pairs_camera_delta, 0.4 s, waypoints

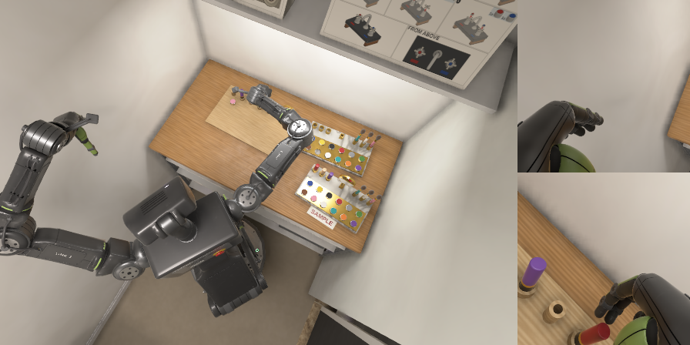R 5 -367 1418, 1 32 95, 31 -90 30, 35, tips 15 22 124, 23 71 125, 6 72 125, -10 40 66, -21 39 59. L -520 -110 852, 1 32 95, 47 83 -29, 96, tips 15 12 123, 21 -106 124, 4 -106 125, -13 -107 122, -28 -104 102. Base. Camera 1304, 0 -32 -95

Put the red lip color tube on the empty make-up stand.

R: position x=+0 y=+0 z=+0 grip=-23 thumb thumb_x=+0 thumb_y=+13 thumb_z=+0 index index_x=+0 index_y=-11 index_z=+0 middle middle_x=+0 middle_y=-13 middle_z=+0 ring ring_x=+0 ring_y=+1 ring_z=-1 little little_x=+0 little_y=+0 little_z=+0 | L: position x=+0 y=+0 z=+0 | base forward=+0 left=+0 turn_left=+0.0
